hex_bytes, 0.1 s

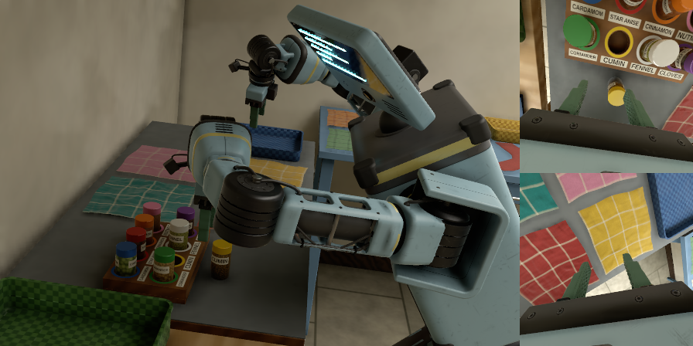R 44 490 1738, 1 94 35, 27 -34 90, 54. L -49 593 1217, -2 100 -1, 11 1 99, 60. Base. Camera 720, 4 35 94, 99 -11 0

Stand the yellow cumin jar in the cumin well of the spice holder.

80080080080080080081578A866811800800800736800800800
